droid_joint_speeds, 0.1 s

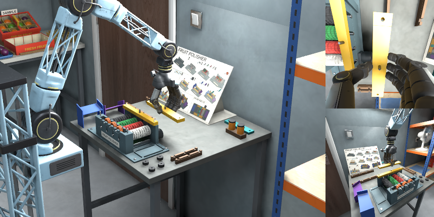R joints 3 18 -4 111 1 51 -4, 636 -68 138, 0 -1 -100, 100 -7 0, 34, tips 0 -30 175, 30 28 178, 0 28 178, -30 27 178. Torso joints 386. Base. Camera -761 -1801 1104, 57 72 -40, 78 -62 0

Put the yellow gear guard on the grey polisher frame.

[-0.10, -0.52, 0.02, 0.50, -0.05, 0.02, 0.15, 0.87, 0.000, 0.000, 0.000, 0.000, 0.000, 0.000, 0.000, 0.000, 0.000, 0.000, 0.000, 0.000, 0.000, 0.000, 0.000, 0.00]
